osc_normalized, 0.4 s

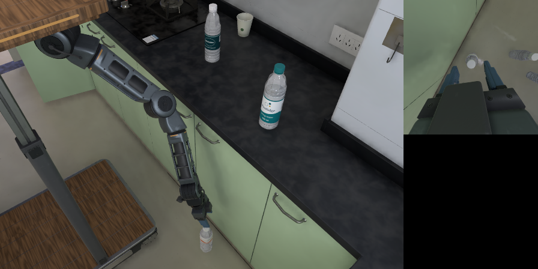R 531 -476 331, 21 -22 -95, -75 -66 -1, 60. Camera 100 -1005 1643, 41 53 -74, 79 -62 -1

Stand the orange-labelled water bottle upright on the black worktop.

[-0.017, 0.036, -0.128, 0.000, 0.000, 0.000, -0.28]
